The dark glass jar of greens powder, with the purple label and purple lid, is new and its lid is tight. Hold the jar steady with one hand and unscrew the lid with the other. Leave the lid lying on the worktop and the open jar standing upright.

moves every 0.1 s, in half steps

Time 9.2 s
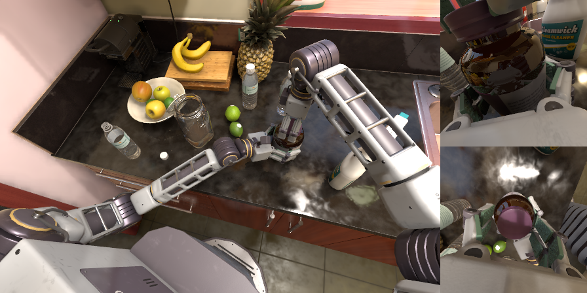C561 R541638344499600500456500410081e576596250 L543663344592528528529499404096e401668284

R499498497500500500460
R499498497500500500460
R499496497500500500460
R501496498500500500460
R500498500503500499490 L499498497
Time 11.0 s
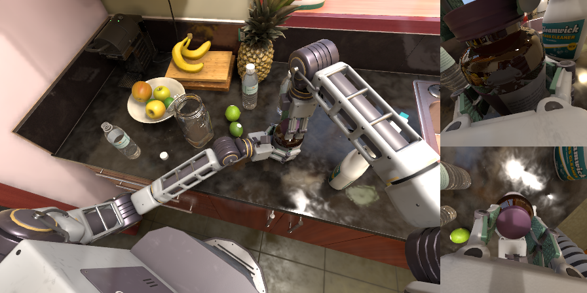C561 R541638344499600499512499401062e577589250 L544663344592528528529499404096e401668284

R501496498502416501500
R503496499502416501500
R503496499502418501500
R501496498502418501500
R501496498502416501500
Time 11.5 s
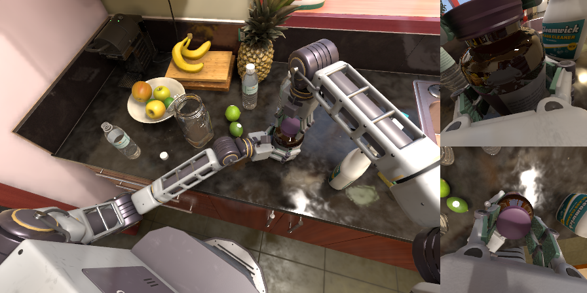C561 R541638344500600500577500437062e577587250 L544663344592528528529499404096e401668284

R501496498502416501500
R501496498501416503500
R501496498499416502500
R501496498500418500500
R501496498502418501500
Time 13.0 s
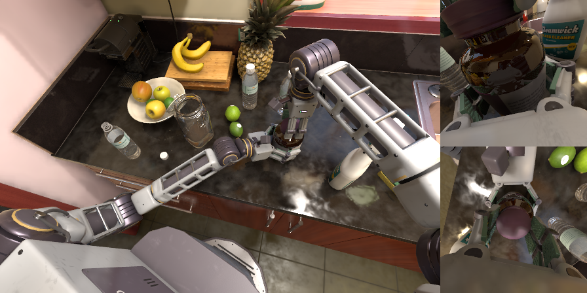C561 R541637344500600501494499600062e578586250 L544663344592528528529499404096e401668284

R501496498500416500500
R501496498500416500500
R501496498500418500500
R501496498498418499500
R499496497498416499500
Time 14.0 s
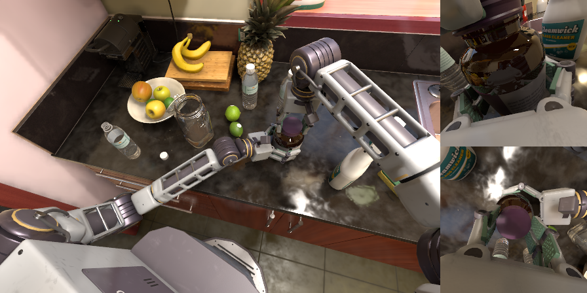C561 R541637344499600500401499515062e578586250 L544663344592528528529499404096e401668284

R501488498500480500500
R499490497500490500500
hold
hold
R499486497
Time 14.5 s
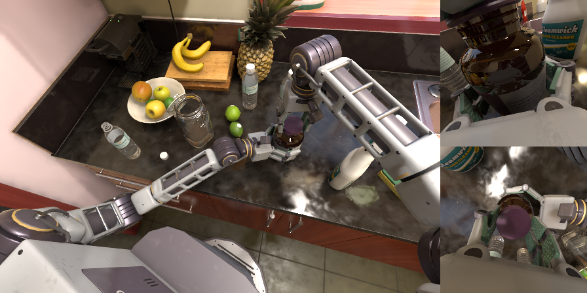C561 R541635344500600500400500502062e577585250 L543663344592528528529499404096e401668284

R499474496 L499498497500500500516
R502458480500502500500
R507452458500508500500
R513466428500514500500
R518490405499518502500
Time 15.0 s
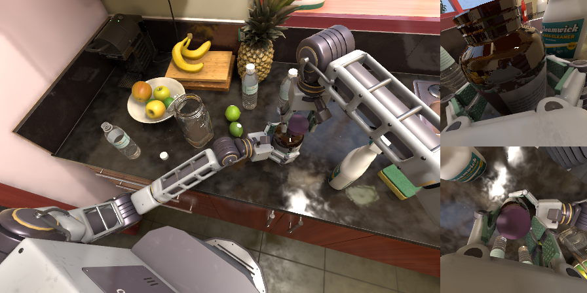C561 R543627336500600501400500508062e583582244 L543663344592528528529499404112e401668284

R519508397499520502500
R520518399497522501500
R516540411497522501500 L493496496
R512562426497520501500 L481494494
R507584446498518499500 L456492488
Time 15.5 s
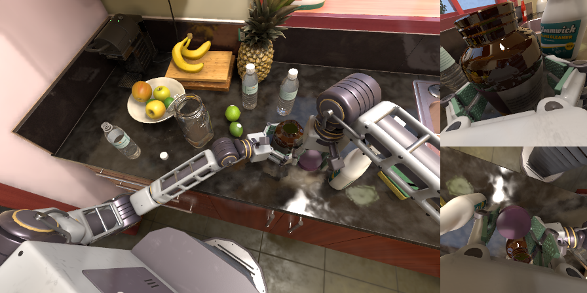C561 R548633314499600501403499525062e596587223 L543663343592528528529499404112e399669284

R504592463498516499500e512530470 L430490481
R499598479498514499500 L418490475
R497598489500514500500 L420488476
R498598493500512500500 L439490480
R499596496500510500500 L462492488e461484498
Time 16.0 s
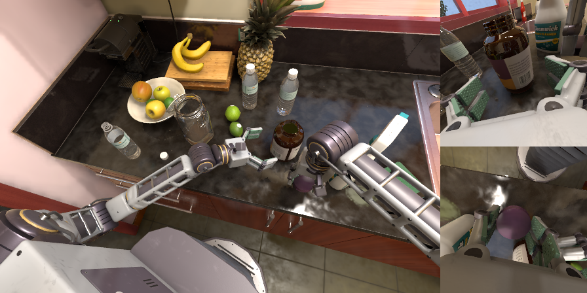C561 R549659307499600500408499538062e598596219 L525661338592528528529499404112e381666279

R499582497500508500500 L484496493
R500560500503506499500
R499538497503504499500
R499518497
hold
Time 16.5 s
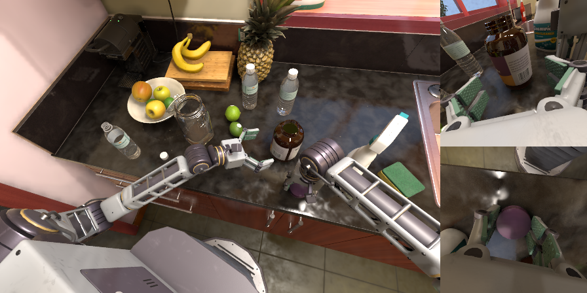C561 R549676307499600501410499544062e596602219 L522660337592528528529499404112e379665278

R499504497
hold
hold
hold
R499504497498500499518
hold
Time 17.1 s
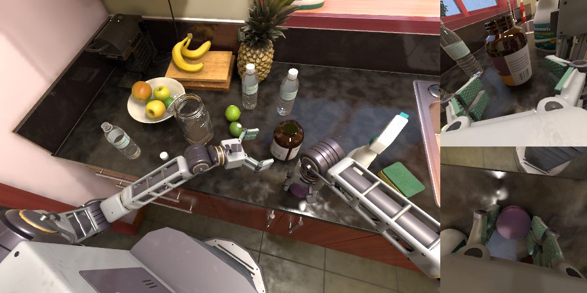C561 R549677307499600500410499544068e596602219 L522660337592528528529499404112e379665278

hold
hold
R497494497
R497486497
R499474497
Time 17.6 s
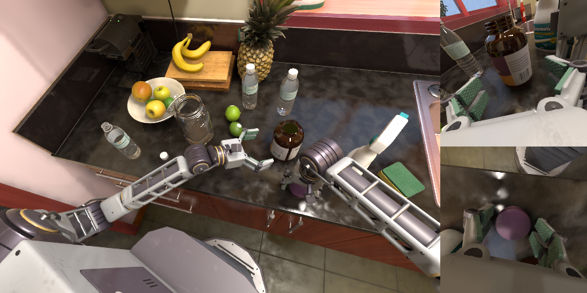C561 R549676307499600500410500544080e596602220 L522660337592528528529499404112e379665278

R501454498
R501436498500500500532
R500418500
R498408499
R498412499500500500500
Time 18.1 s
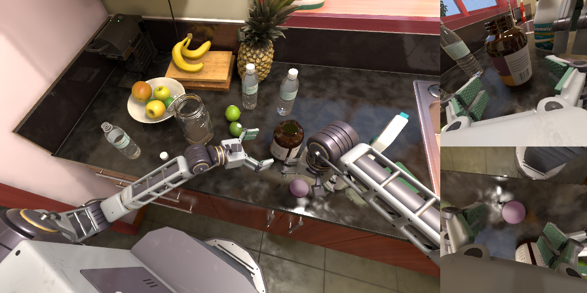C561 R549657307500600500410499544112e598596219 L522660337592528528529499404112e379665278

R499426497
R499448497
R499468497
R500484500
hold
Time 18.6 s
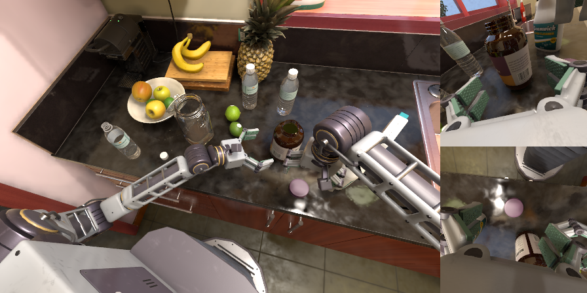C561 R549647307500600500410499544112e598591219 L522660337592528528529499404112e379665278

hold
R497498497
hold
hold
hold
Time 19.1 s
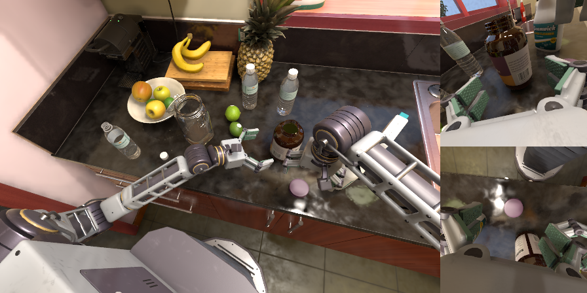C561 R549647307499600500410499544112e598591219 L522660337592528528529499404112e379665278

hold
hold
hold
hold
hold
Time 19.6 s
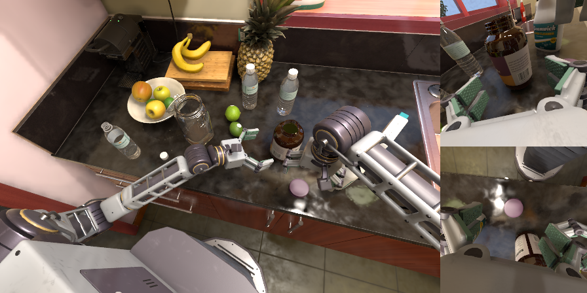C561 R549647307499600500410499544112e598591219 L522660337592528528529499404112e379665278

done
